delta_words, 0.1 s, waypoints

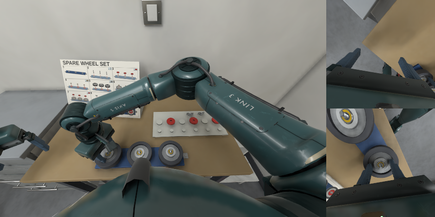R -218 421 181, 0 100 -1, -29 -1 -96, 49. L -477 377 148, 0 100 -1, 84 0 54, 109. Base. Head -10 45. Camera 482, 0 70 71, 100 0 0

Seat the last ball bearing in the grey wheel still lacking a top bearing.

R up 1 tipaway 0 open 6 L right 1 tipaway 0 B499500500 E502500
